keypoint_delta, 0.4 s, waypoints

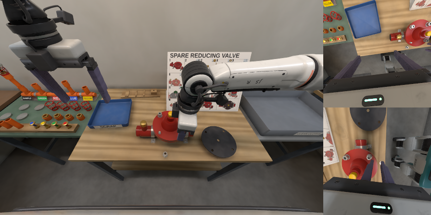R 77 396 212, 0 100 0, -17 0 -99, 27. L -250 243 260, 0 100 0, 100 0 -1, 128. Base. Head 0 48. Camera 562, 0 74 67, 100 0 0

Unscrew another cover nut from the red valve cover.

R540500540533500476467500524 L499500501501500501501501498 B500500500 E499500
